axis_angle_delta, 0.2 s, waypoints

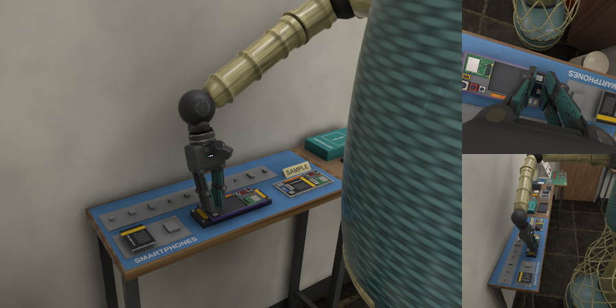R 566 -118 55, -31 11 -94, 32 95 0, 19. Camera -2 550 636, 55 -70 -46, -78 -62 2

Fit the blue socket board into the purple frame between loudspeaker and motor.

position: -0.1 0.1 -0.1; rotation: 0.05 0.01 1.00 0.5; gripper: 1.5
